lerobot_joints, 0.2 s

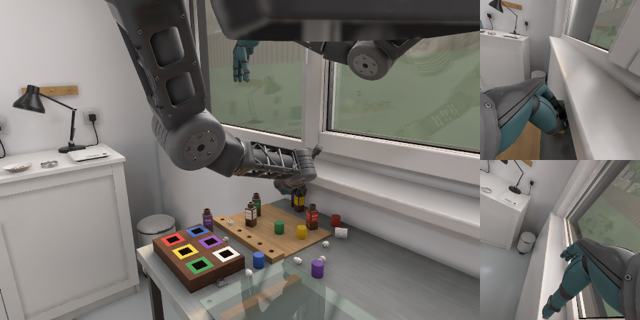R joints 58 8 -43 79 20 -90 39, 672 -45 421, 0 0 -100, 100 1 0, 96, tips 15 -12 123, 21 106 124, 4 106 125, -13 107 122. L joints 26 -6 -73 56 -33 -47 139, 510 -173 73, 33 -60 -73, -88 -48 0, 5, tips 15 -31 124, 16 -59 125, 6 -43 74, -10 -40 65. Torso joints 491. Camera -325 234 432, 93 -25 -27, -26 -96 -3
{"right_j1.pos": 58.1, "right_j2.pos": 8.3, "right_j3.pos": -42.7, "right_j4.pos": 79.2, "right_j5.pos": 20.3, "right_j6.pos": -89.8, "right_j7.pos": 38.8, "right_grip.pos": 100, "right_thumb_x.pos": 15.0, "right_thumb_y.pos": -12.0, "right_thumb_z.pos": 123.1, "right_index_x.pos": 21.1, "right_index_y.pos": 105.7, "right_index_z.pos": 124.2, "right_middle_x.pos": 4.0, "right_middle_y.pos": 106.3, "right_middle_z.pos": 125.3, "right_ring_x.pos": -12.5, "right_ring_y.pos": 106.7, "right_ring_z.pos": 121.6, "left_j1.pos": 26.3, "left_j2.pos": -5.8, "left_j3.pos": -72.5, "left_j4.pos": 56.3, "left_j5.pos": -33.0, "left_j6.pos": -46.8, "left_j7.pos": 138.6, "left_grip.pos": 5, "left_thumb_x.pos": 15.1, "left_thumb_y.pos": -30.9, "left_thumb_z.pos": 124.3, "left_index_x.pos": 16.0, "left_index_y.pos": -58.7, "left_index_z.pos": 125.3, "left_middle_x.pos": 6.2, "left_middle_y.pos": -43.5, "left_middle_z.pos": 73.9, "left_ring_x.pos": -9.9, "left_ring_y.pos": -40.4, "left_ring_z.pos": 65.5, "t1.pos": 491.3}

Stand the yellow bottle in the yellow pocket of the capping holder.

{"right_j1.pos": 58.0, "right_j2.pos": 8.2, "right_j3.pos": -42.7, "right_j4.pos": 79.2, "right_j5.pos": 20.3, "right_j6.pos": -89.8, "right_j7.pos": 38.9, "right_grip.pos": 100, "right_thumb_x.pos": 14.9, "right_thumb_y.pos": -12.0, "right_thumb_z.pos": 123.1, "right_index_x.pos": 21.1, "right_index_y.pos": 105.6, "right_index_z.pos": 124.3, "right_middle_x.pos": 3.9, "right_middle_y.pos": 106.3, "right_middle_z.pos": 125.3, "right_ring_x.pos": -12.6, "right_ring_y.pos": 106.7, "right_ring_z.pos": 121.6, "left_j1.pos": 23.9, "left_j2.pos": -0.6, "left_j3.pos": -72.4, "left_j4.pos": 65.5, "left_j5.pos": -32.2, "left_j6.pos": -49.9, "left_j7.pos": 136.2, "left_grip.pos": 0, "left_thumb_x.pos": 16.1, "left_thumb_y.pos": -45.1, "left_thumb_z.pos": 119.6, "left_index_x.pos": 17.5, "left_index_y.pos": -45.7, "left_index_z.pos": 120.1, "left_middle_x.pos": 6.2, "left_middle_y.pos": -43.4, "left_middle_z.pos": 71.4, "left_ring_x.pos": -9.9, "left_ring_y.pos": -40.4, "left_ring_z.pos": 62.8, "t1.pos": 491.3}
